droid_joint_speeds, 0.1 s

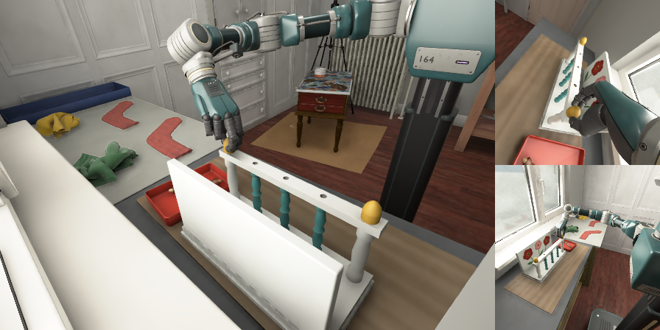R joints 80 52 -74 67 113 -77 -62, 613 -262 208, 0 -1 -100, 27 96 -1, 20, tips 15 30 123, 24 66 125, 6 65 124, -10 40 61, -21 39 56. Torso joints 711. Base. Camera 952 134 484, -59 -59 -55, -68 73 -5

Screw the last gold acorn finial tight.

[0.15, 0.41, -0.36, 0.90, -0.92, 0.94, 2.29, 0.95, 0.003, 0.026, -0.006, -0.007, -0.013, -0.004, -0.007, -0.015, -0.001, 0.000, 0.000, 0.000, 0.000, 0.000, 0.000, -0.004, 0.000, 0.000, 0.00]
